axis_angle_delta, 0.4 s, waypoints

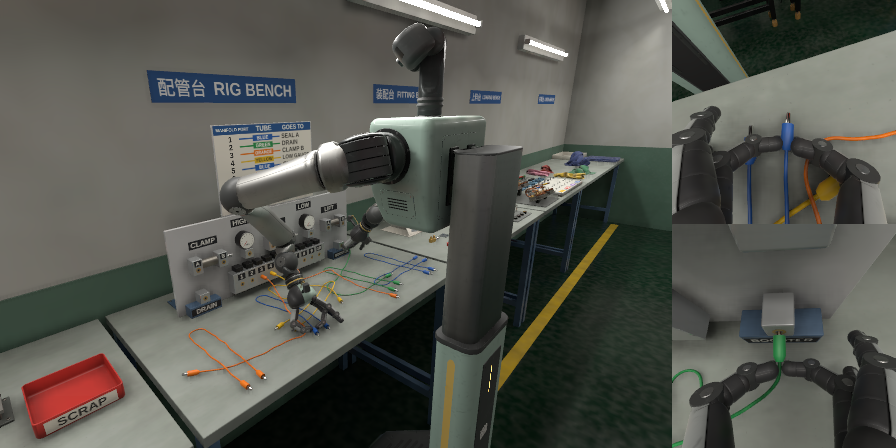R 582 -268 48, 62 4 -78, 6 -100 -1, 3, tips 0 -15 129, 23 78 145, 0 6 130, -23 78 145. L 265 227 7, -67 10 -73, 33 93 -17, 7, tips 0 16 129, 23 -77 145, 0 -9 132, -23 -89 139. Base. Camera -454 862 637, 67 -68 -29, -72 -70 -2

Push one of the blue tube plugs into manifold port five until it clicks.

right position: 2.4 -0.1 0.3; rotation: 0.12 -0.76 -0.64 1.0; gripper: 0.0; thumb: 0.0 1.9 -1.2; index: 0.0 0.0 0.0; middle: 0.0 -2.5 -2.1; ring: 0.0 0.0 -0.1
left position: 0.1 0.1 -0.3; rotation: 0.90 0.36 -0.24 0.4; gripper: 0.0; thumb: 0.0 -1.8 -1.1; index: 0.0 0.0 0.0; middle: 0.0 2.8 -2.2; ring: 0.0 0.7 0.4
base: 0.0 0.0 0.0
